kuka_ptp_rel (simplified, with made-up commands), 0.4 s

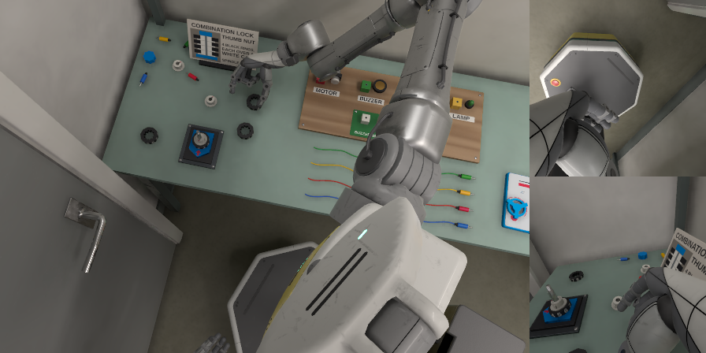R joints 30 89 -84 108 46 16 75, 477 -403 872, -5 68 -73, 100 3 -4, 44, tips 12 9 134, 16 93 136, 6 47 80, -11 43 71. L joints -23 34 -15 89 -95 78 -108, 216 181 728, -13 -99 1, 16 -1 99, 104, tips 9 10 133, 25 -112 135, 6 -113 135, -11 -113 131. Torso joints 795. Base. Camera 162 35 1920, 14 -25 -96, -85 -52 1

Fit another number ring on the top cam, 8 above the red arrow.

R: PTP_REL {A1 -31.24, A2 -3.88, A3 40.06, A4 5.37, A5 21.57, A6 -14.92, A7 -20.98}
R: GRIP(44.6)
L: PTP_REL {A1 -0.03, A2 0.05, A3 0.02, A4 0.19, A5 0.00, A6 0.03, A7 0.16}
SET_torso({t1 -0.9})
